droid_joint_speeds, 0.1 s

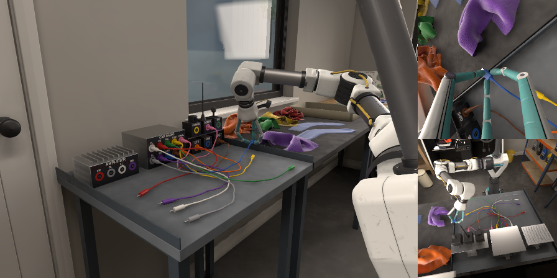R joints 146 52 -113 84 -104 102 95, 706 -449 42, 17 -52 -84, -27 79 -54, 16, tips 0 -13 199, 14 6 199, -14 7 199. Torso joints 98. Base. Camera 87 522 357, 64 -72 -26, -75 -66 0

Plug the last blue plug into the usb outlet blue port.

[0.01, -0.04, -0.06, 0.19, -0.17, 0.03, 0.20, 0.92, 0.000, 0.000, 0.000, 0.012, -0.001, 0.006, 0.000, 0.000, 0.000, 0.000, 0.000, 0.000, 0.00]
